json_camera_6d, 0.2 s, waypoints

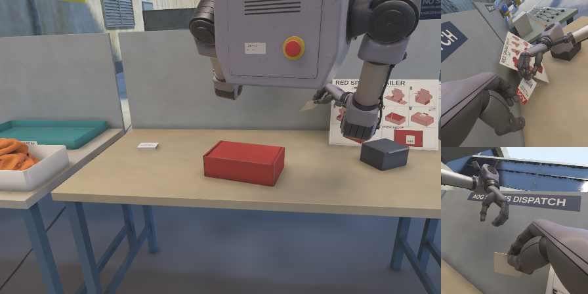R 419 -206 1377, -51 30 81, -12 -95 28, 0, tips 15 41 123, 21 51 124, 5 53 126, -12 56 121, -29 50 109. L 291 -286 1400, 2 93 37, -99 6 -11, 31, tips 15 -24 125, 22 -69 125, 5 -70 125, -13 -70 122, -33 -71 109. Base. Camera 520, -4 -93 -37
{"right": {"position": [0.419, -0.206, 1.377], "rotation": [-0.853, -0.049, -0.520, -0.118, -0.952, 0.284], "gripper": 0.000, "thumb": [0.015, 0.041, 0.123], "index": [0.021, 0.051, 0.124], "middle": [0.005, 0.053, 0.126], "ring": [-0.012, 0.056, 0.121], "little": [-0.029, 0.050, 0.109]}, "left": {"position": [0.291, -0.286, 1.400], "rotation": [0.127, 0.361, -0.924, -0.992, 0.063, -0.112], "gripper": 0.031, "thumb": [0.015, -0.024, 0.125], "index": [0.022, -0.069, 0.125], "middle": [0.005, -0.070, 0.125], "ring": [-0.013, -0.070, 0.122], "little": [-0.033, -0.071, 0.109]}, "base": [0.000, 0.000, 0.000]}

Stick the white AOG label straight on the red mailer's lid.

{"right": {"position": [0.417, -0.206, 1.379], "rotation": [-0.854, -0.049, -0.518, -0.118, -0.951, 0.285], "gripper": 0.000, "thumb": [0.016, 0.049, 0.120], "index": [0.020, 0.042, 0.120], "middle": [0.005, 0.051, 0.124], "ring": [-0.012, 0.056, 0.121], "little": [-0.029, 0.050, 0.109]}, "left": {"position": [0.291, -0.286, 1.400], "rotation": [0.127, 0.360, -0.924, -0.992, 0.063, -0.112], "gripper": 0.031, "thumb": [0.015, -0.024, 0.125], "index": [0.022, -0.070, 0.125], "middle": [0.005, -0.070, 0.125], "ring": [-0.013, -0.071, 0.122], "little": [-0.033, -0.071, 0.109]}, "base": [0.000, 0.000, 0.000]}
